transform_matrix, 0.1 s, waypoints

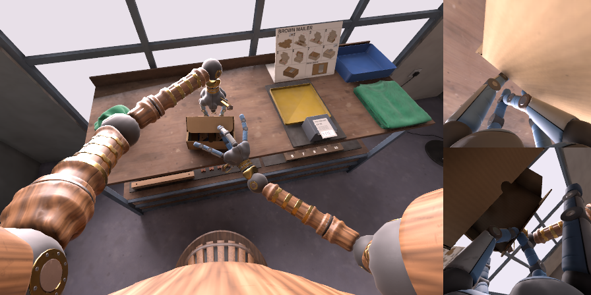R 621 -15 162, 84 51 20, -23 0 97, 0, tips 0 -7 177, 128 0 172, 1 9 177, -115 0 177. L 773 16 81, 1 0 -100, -100 3 -1, 0, tips 0 -28 159, 31 -4 189, -1 -36 190, -32 -3 189. Base. Head -2 59. Camera 105 -4 862, 52 -2 -86, -3 -100 0
right matrix: -0.497 -0.229 0.837 0.621 0.859 0.004 0.512 -0.015 -0.121 0.973 0.195 0.162; gripper: 0.000; thumb: 0.000 -0.007 0.177; index: 0.128 0.000 0.172; middle: 0.001 0.009 0.177; ring: -0.115 0.000 0.177
left matrix: -0.028 -1.000 0.008 0.773 -1.000 0.028 0.002 0.016 -0.002 -0.008 -1.000 0.081; gripper: 0.000; thumb: 0.000 -0.028 0.159; index: 0.031 -0.004 0.189; middle: -0.001 -0.036 0.190; ring: -0.032 -0.003 0.189
base: 0.000 0.000 0.000
head: -0.031 1.023

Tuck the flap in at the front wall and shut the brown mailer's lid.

right matrix: -0.489 -0.256 0.834 0.629 0.862 0.006 0.507 -0.015 -0.135 0.967 0.217 0.158; thumb: 0.000 0.018 0.157; index: 0.129 0.000 0.171; middle: 0.000 -0.030 0.146
left matrix: -0.029 -1.000 0.001 0.769 -1.000 0.029 0.002 0.015 -0.002 -0.001 -1.000 0.081; thumb: 0.000 -0.029 0.158; index: 0.034 0.003 0.190; middle: -0.001 -0.034 0.190; ring: -0.027 0.005 0.188
